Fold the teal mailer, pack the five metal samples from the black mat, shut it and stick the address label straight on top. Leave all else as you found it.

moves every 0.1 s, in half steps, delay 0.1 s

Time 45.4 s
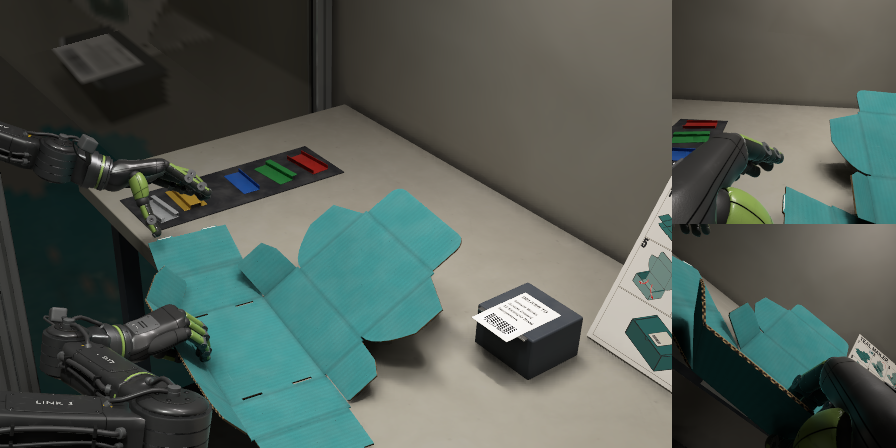C530 R447734555546582535565442549006t515538625i521564626m504554626r487552622l472554610e453695465 L435711621565568466436524427096t516512623i521395624m504394626r487393621l472396602e317660616

Rt501509496i500494498m500497498r500501500l500501500
Rt502521490i499487496m500494496
Rt504530483i499483494m501490494
R502498498498500504500m501489494r501495498
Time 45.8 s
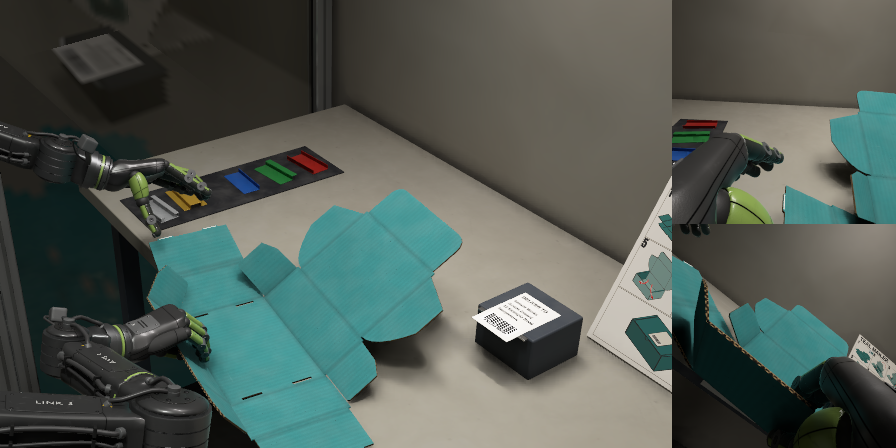C530 R447734555546582535565442550000t516543623i521558624m504555626r487553622l473555610e453695465 L435711621565568466436524427096t516512623i521395624m504394626r487393621l472396602e317660616

R504496500489500515500t503526486i500487495m501487493r501493497l500499500
R506494502482500525500r501494497
R506494502480500529500e506468500
R508494503480500529500r501496498
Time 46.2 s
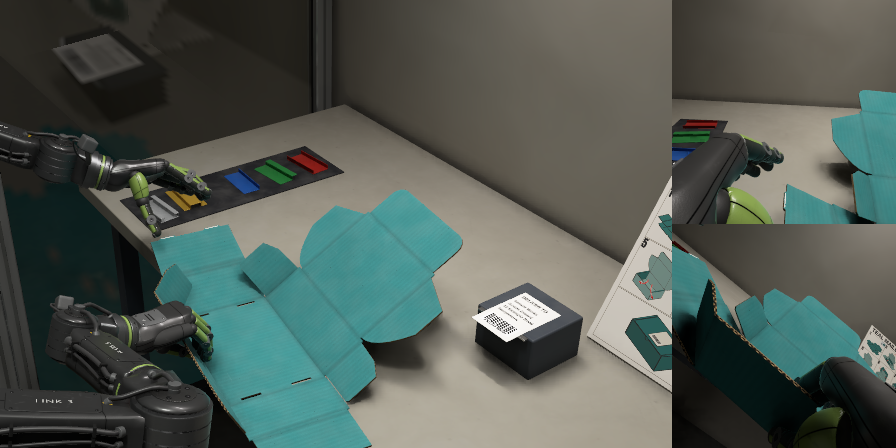C530 R448734556538588528570453554000t516544623i521557624m504554625r488552621l473554610e454693464 L435711621565568466436524427096t516512623i521395624m504394626r487393621l472396602e317660616

R508494503478502528500
R508494503478502528500
R508496505478500528500
R508496505478500528500
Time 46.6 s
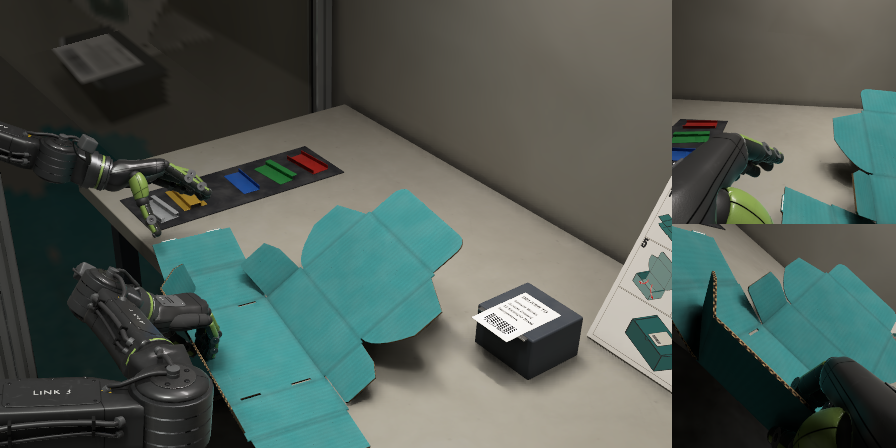C530 R449733556517598513578479559000t517543623i521557624m504554625r488551621l473554610e454687466 L435711621565568466436524427096t516512623i521395624m504394626r487393621l472396602e317660616

R506496502478500528500
R508496503478500528500
R508496503478500528500t501527486r500499500e494486528
R506498502482500525500e494486526
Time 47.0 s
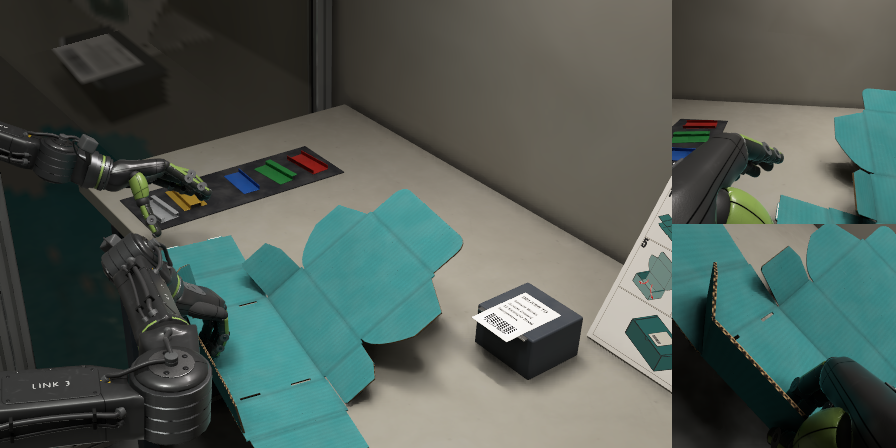C530 R450733557492600494579510560000t517543623i521556624m504554625r488550620l473554610e454683471 L435711621565568466436524427096t516512623i521395624m504394626r487393621l472396602e317660616

R502498500489500513500
hold
hold
hold
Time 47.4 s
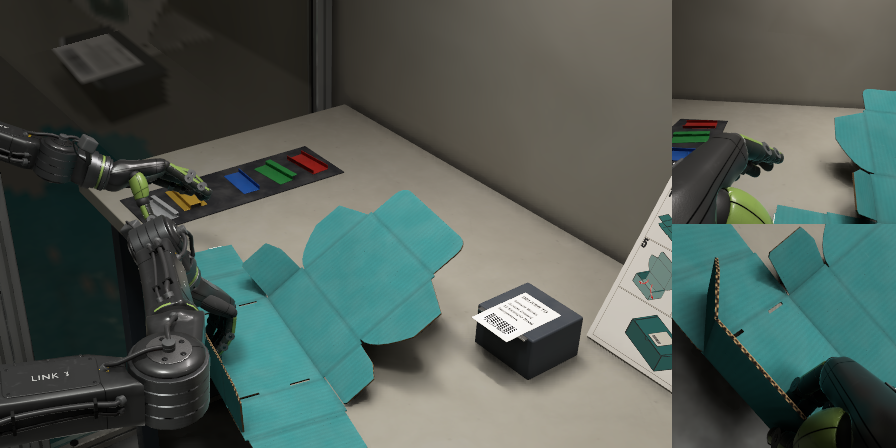C530 R450733557484598488578520560000t517543623i521557624m504554625r488550621l473554610e453682472 L435711621565568466436524427096t516512623i521395624m504394626r487393621l472396602e317660616

hold
hold
R500500496 L498496496
hold
hold
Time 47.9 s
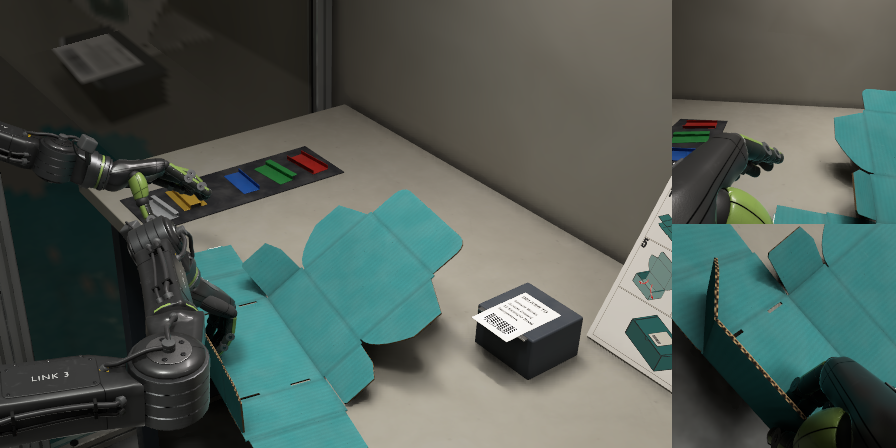C530 R450733557484598488578520560000t517543623i521556624m504554625r488550621l473554610e453682472 L435710621565568465436524427096t516512623i521395624m504394626r487393621l472396602e317660616

hold
hold
R500498498
hold
hold
hold
hold
hold
hold
Rt500527486r500498499
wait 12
Rt499527486m501487493r500499500
hold
hold
Rm499487493r500501500
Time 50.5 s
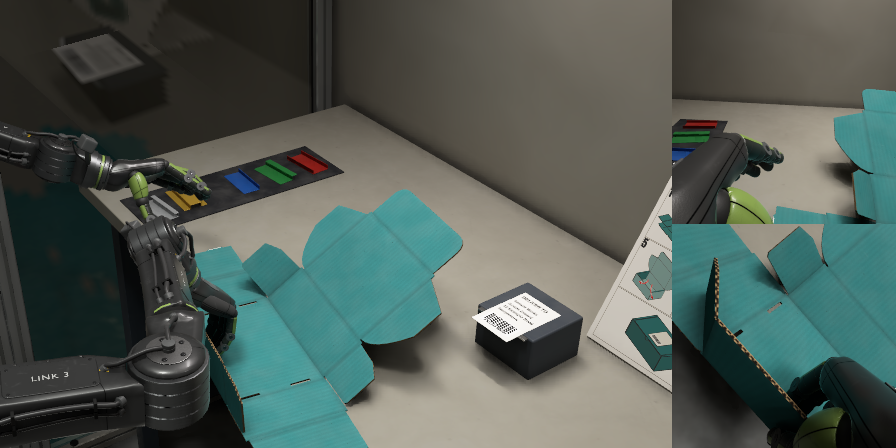C530 R450733557484598488578520560000t516542623i521556623m506554625r488550621l473554610e453682472 L435711621565568466436524427096t516512623i521395624m504394626r487393621l472396602e317660616

hold
hold
Rr500498499
hold
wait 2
